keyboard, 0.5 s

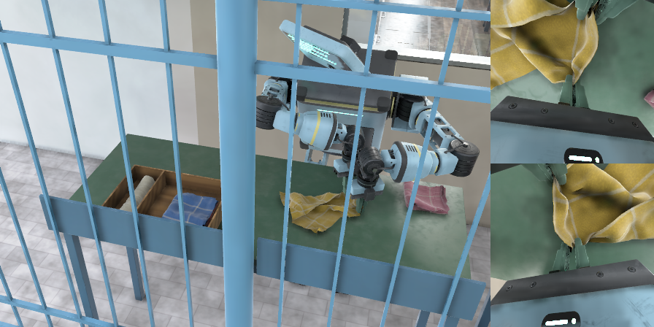R 370 1137 1454, 2 100 -8, -97 0 -25, 12. L 395 1139 1353, -2 100 8, 97 0 25, 3. Base. Camera 1170, 0 58 82, 100 0 0

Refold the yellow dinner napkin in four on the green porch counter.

R> d10 w2 z23 L> z2
